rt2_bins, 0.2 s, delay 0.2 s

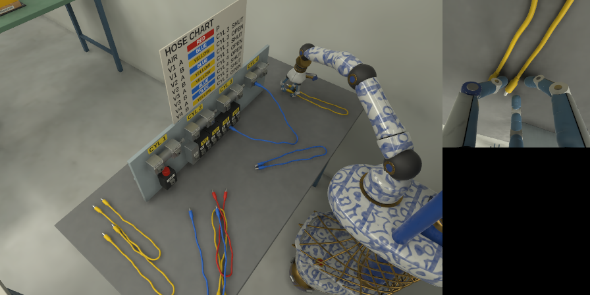R 639 -310 17, 16 1 -99, 1 100 1, 35, tips 0 -26 147, 21 12 146, -22 13 147. Base. Camera 189 832 1042, 38 -48 -79, -78 -62 0

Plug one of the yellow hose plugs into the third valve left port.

0 128 128 128 128 128 128 207 128 131 128 125 126 128 131 126 128 128 128 128
